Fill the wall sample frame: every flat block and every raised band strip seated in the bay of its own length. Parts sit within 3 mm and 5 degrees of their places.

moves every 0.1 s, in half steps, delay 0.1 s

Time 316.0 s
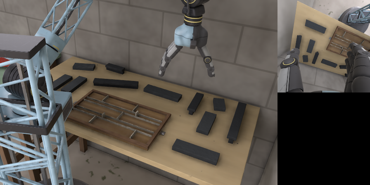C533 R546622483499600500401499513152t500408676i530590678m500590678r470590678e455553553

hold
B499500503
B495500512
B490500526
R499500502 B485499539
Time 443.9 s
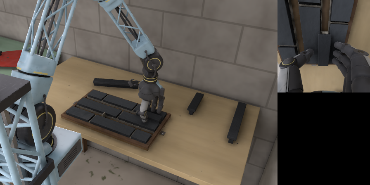C533 R516694509501600503545497589066t500452676i530542678m500542678r470542678e449532482

Rt500497500
Rt500499500
R498500499t500501500
R500488500t500502500
R500472500t500504500
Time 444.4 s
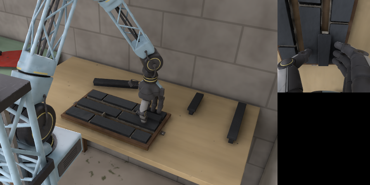C533 R515693509501600503545497589069t500450676i530542678m500542678r470542678e448532482

R516460502500508500500t500505500e479488492
R540456502500518500500t500505500e490498503
R570466502500528500500
R587480501500536500500
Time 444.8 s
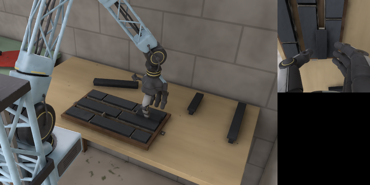C533 R523685510502600503555496584064t500454676i530542678m500542678r470542678e447531482

R596492501500540500500
R597498504500542500500
R597500502500540500500
R598500500500540500500
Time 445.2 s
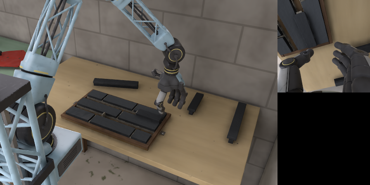C533 R542684510502600502576497565063t500455676i530542678m500542678r470542678e456539489

R596500501500540500500e545548540
R596500501501542498500e545552540
R595500503501540498500
R597500502501540498500
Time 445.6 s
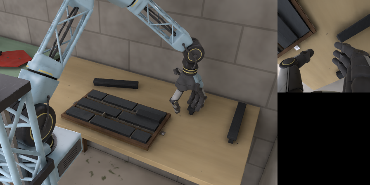C533 R562684510502600501592497540063t500455676i530542678m500542678r470542678e465549497

R598500500501540498500
R597500502501542498500
R596500501501540498500
R596500501502540501500e560566516
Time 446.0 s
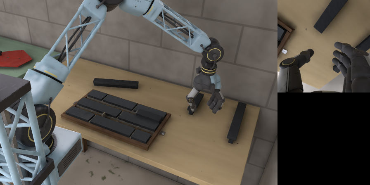C533 R581684511503600500599497512063t500455676i530542678m500542678r470542678e477561501

R596500501503540499500
R597500502501540498500
R597498502501540498500
R597500502501542498500
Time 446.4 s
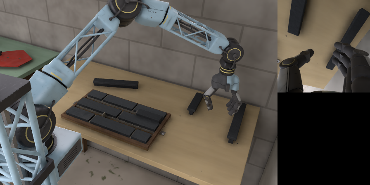C533 R601684511503600499599497484063t500455676i530542678m500542678r470542678e491576502

R589504501503538499500
R578506501503534499500
R560508499501526498500
R538516501501516498500
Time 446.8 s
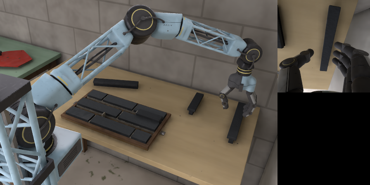C533 R617685511502600498592497460063t500455676i530542678m500542678r470542678e504590499

R518518503
R506514502503502499500
R501506498
R499504497500500500500
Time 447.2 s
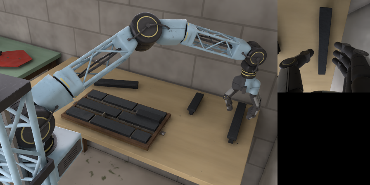C533 R620688512503600499590497457063t500455676i530542678m500542678r470542678e506593498

hold
hold
hold
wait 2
R498510499t500503500i500496500m500496500r500497500
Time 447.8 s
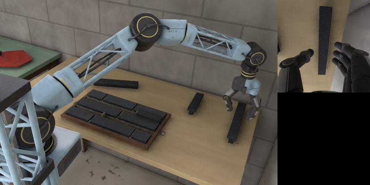C533 R620689512503600499591497458063t500455676i530542678m500542678r470542678e506593498

R498522499t500505500i500495500m500495500r500495500e499514508
R498532499i500495500m500495500
R499534502t500505500i500494500m500495500r500495500
R499528502t500505500i500494500m500495500r500495500
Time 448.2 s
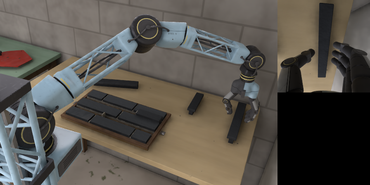C533 R619694511502600499591497458054t500459676i530536679m500537678r470537678e506596499

R500522500t500505500i500494500m500495500r500495500
R500514500t500505500i500494500m500495500r500495500
R500508500t500505500i500494500m500495500r500495500
Rt500505500i500494500m500495500r500495500
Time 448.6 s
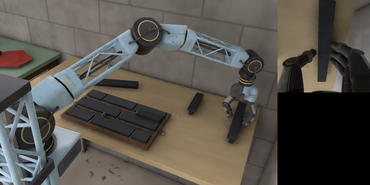C533 R619698512503600499591497458042t500465676i530530679m500530678r470531678e507597499

Rt500505500i500499499m500495500r500495500
Rt500505500i500500499m500499500r500495500
Rt500499500m500501500r500495500
Rt500508498i500493499m500495499r500496499
Rt500517494i500489497m500489497r500492497
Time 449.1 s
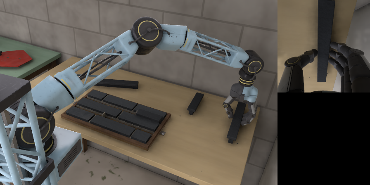C533 R619698512503600499591497458038t500467676i530529678m500529678r470527679e507597499

Rt500525491i500486496m500486496r500488496
R498490499m500488496
R498472499
R491448501500498500500
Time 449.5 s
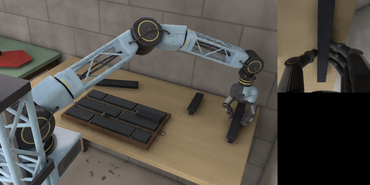C533 R619697512503600499591497458034t500469675i530527678m500527678r470526678e506596499

R473428503500494500500
R446426508500486500500
R416442513500476500500e423418529
R395466518500468500500e412416531
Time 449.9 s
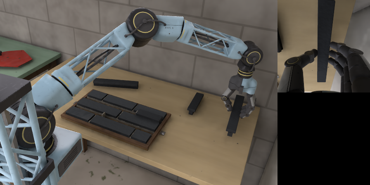C533 R612685512503600500593497464034t500469675i530527678m500527678r470526678e497583502

R386484519497466501500
R385494517497466501500
R385498517497468501500
R384498519499468502500
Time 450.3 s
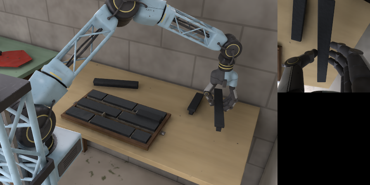C533 R590682516503600500599497486034t500469675i530527678m500527678r470526678e479567505

R384496519499466502500e419438500
R385496517499466502500
R385498517497466501500
R387496518499468502500
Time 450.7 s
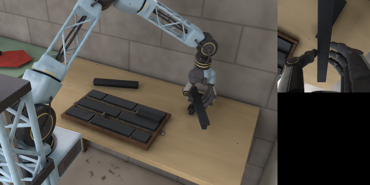C533 R566682520503600501599497510034t500469675i530527678m500527678r470526678e462554504

R387498518499468502500
R386498519499468502500e430452480
R384498519499466502500e430456480
R387496518500466500500
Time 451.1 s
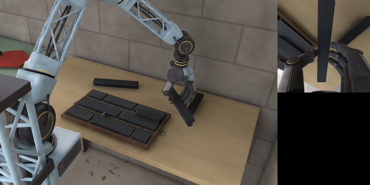C533 R543682523503600502595497532034t500469675i530527678m500527678r470526678e448544499

R387496516500466500500
R387496517499468502500
R384498519497468501500
R384498519497468501500
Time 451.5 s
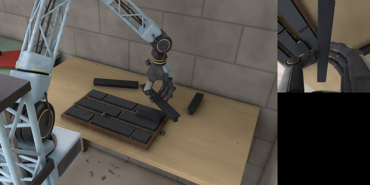C533 R520682527502600502584497554034t500469675i530527678m500527678r470526678e436535492

R387498518499466502500
R387498518499466502500e451474467
R387498518499468502500e450476468
R384498519500468500500e452478467
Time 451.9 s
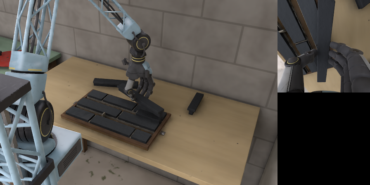C533 R497682530502600502569497572034t500469675i530527678m500527678r470526678e426529485

R387498518499468502500e458478465
R394498516499468502500e463482469
R405500516499472502500
R428504510500478500500
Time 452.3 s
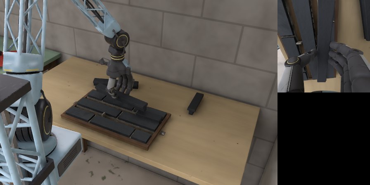C533 R475682534501600502552497586034t500469675i530527678m500527678r470526678e418525479

R455512507500488500500
R480514503499494502500
R495510502
R500504500
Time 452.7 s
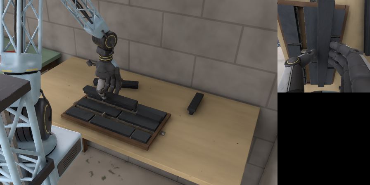C533 R467685535501600502544498590034t500469675i530527678m500527678r470526678e416526479

R501502498
hold
hold
hold
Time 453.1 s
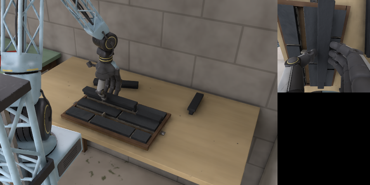C533 R467685535500600502544498590034t500469675i530527678m500527678r470526678e417526480

hold
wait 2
R499502502501500498500
R499508502
R497516501
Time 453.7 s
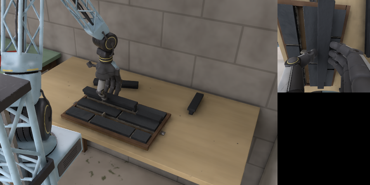C533 R467686535501600503544497590034t500469675i530527678m500527678r470526678e417526480

R500520500
R501522498
R501522498
R501520498
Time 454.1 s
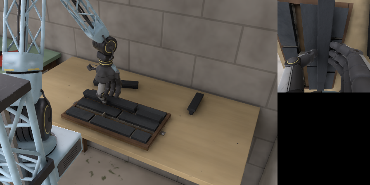C533 R467691535501600503544497590034t500469675i530527678m500527678r470526678e418528484

R501516498
R500510500
R500506500
hold
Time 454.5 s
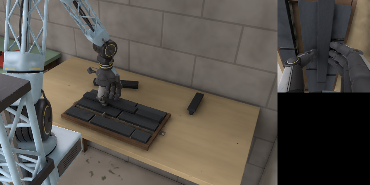C533 R467694535501600503544497590034t500469675i530527678m500527678r470526678e419529486

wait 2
R501500498t500518494i500490497m500491497r500491497
R499500497t500506498i500497499m500497499r500497499
Rt500499500i500501500m500501500r500501500
R499500497
R499498497t500499500
R499494497t500499500i500501500m500501500r500501500
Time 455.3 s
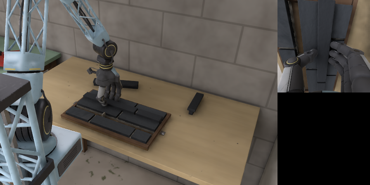C533 R467694535501600502544497590038t500468675i530529678m500529678r470529678e419529486

R500480500t500497500i500503500m500503500r500503500
R502466507t500492500i500508500m500509500r500509500
R505458532500494500500t500490500i500510500m500511500r500511500
R507460562500488500500t500490500i500510500m500510500r500510500
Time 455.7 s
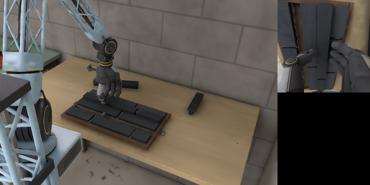C533 R467688537501600503543497590051t500461675i530536678m500536678r470536678e418528483

R511472592500482500500t500494501e490518533
R511484607500478500500
R511496613500478500500t500499500
R513498614500478500500
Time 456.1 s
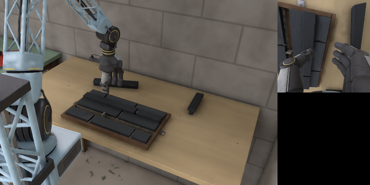C533 R469684557501600502530498595063t500456676i530542678m500542678r470542678e417533492

R513500614503478499500
R512500611503478499500
R510504600502480501500
R509506584502482501500e510542548
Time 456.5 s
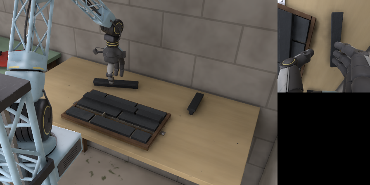C533 R471685579500600502515498599062t500456676i530542678m500542678r470542678e420542504

R506512558503488499500e506532536
R503516531503494499500e504520523
R502514511
R501512503
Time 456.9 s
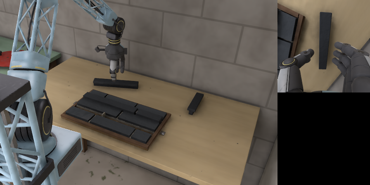C533 R472687587500600502510498600062t500456676i530542678m500542678r470542678e421547510

hold
R501502498
R501500498
hold
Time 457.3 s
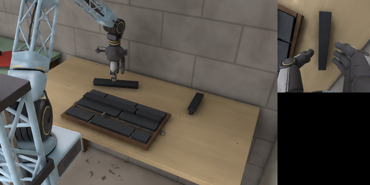C533 R472688587500600503510497599062t500456676i530542678m500542678r470542678e421547510

hold
hold
R500510500t500502500i500498500m500498500r500498500
R498522499t500505500i500495500m500495500r500495500
R498534499m500495500
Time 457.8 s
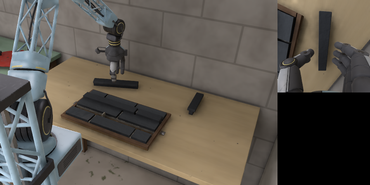C533 R472690587500600503510497599059t500457676i530540678m500540678r470540678e421548511

R500534500500498500500t500505500i500495500m500495500r500495500
R501530498t500505500i500495500m500495500r500495500
R501524498500500500500t500505500i500495500m500495500r500495500
R498514499t500505500i500495500m500495500r500495500
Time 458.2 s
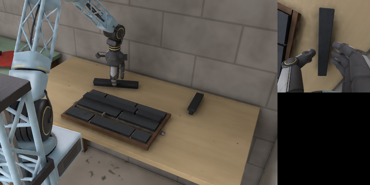C533 R472697587500600503509497600048t500463676i530534678m500534678r470534678e422551513

R499506502t500505500i500495500m500495500r500495500
Rt500505500i500495500m500495500r500495500
R500500500t500505500i500495500m500495500r500495500
Rt500505500i500501500m500499500r500499500
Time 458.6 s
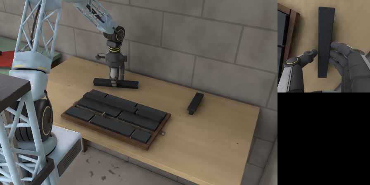C533 R472697587500600503509497600038t500468676i530529678m500529678r470529678e422551514

Rt500503499i500498499m500498499r500498499
Rt500512496i500493498m500493498r500493498
Rt500520493i500487497m500487497r500488497
Rt500523491i500486496m500486496r500487496
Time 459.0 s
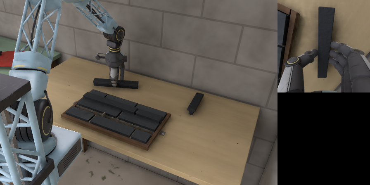C533 R472698587500600503509497600035t500470675i530529678m500528678r470528678e422551514

R500490500t500523492m500486496r500486496
R500474500
R503450493
R505430476500502500500
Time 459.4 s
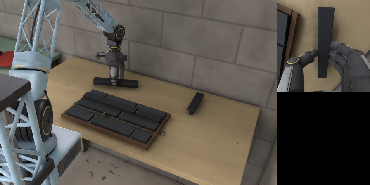C533 R472693587500600503509497600034t500470675i530528678m500528678r470527678e422549512

R510428450500506500500
R518444423500510500500e493450440
R522468401500512500500e498454442
R525484394497512501500
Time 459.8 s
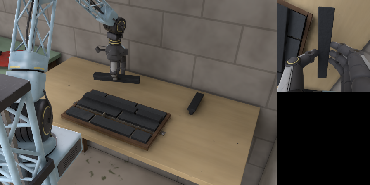C533 R475682573501600503515497599034t500470675i530528678m500528678r470527678e421539500

R525492392497512501500
R526498390498512499500
R523500391500512500500
R523498393500512500500
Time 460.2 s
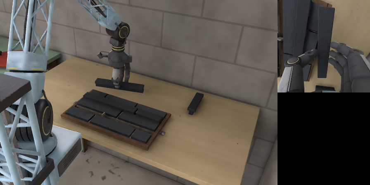C533 R480682551501600503523497597034t500470675i530528678m500528678r470527678e423531488

R525498392498514499500
R523498391498514499500
R523498391498512499500e507478453
R525498392497512501500e507480453
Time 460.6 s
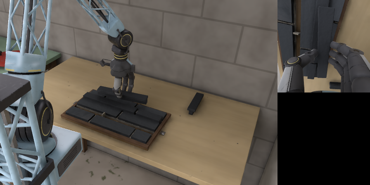C533 R485682529501600503532496595034t500470675i530528678m500528678r470527678e426525477

R525498394497512501500
R523500391498514499500
R523500398498512499500
R519502409498510499500
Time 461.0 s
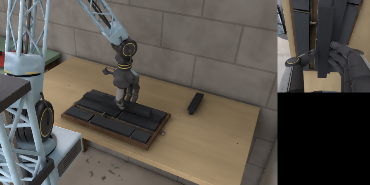C533 R489682508501600503540497591034t500470675i530528678m500528678r470527678e428521467

R516506433498508499500
R509512459
R504514482
R502512494
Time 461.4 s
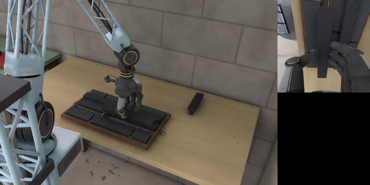C533 R491684498501600503544497590034t500470675i530528678m500528678r470527678e431521464

R500504500500502500500
R500502500
R500500500500500500500
hold
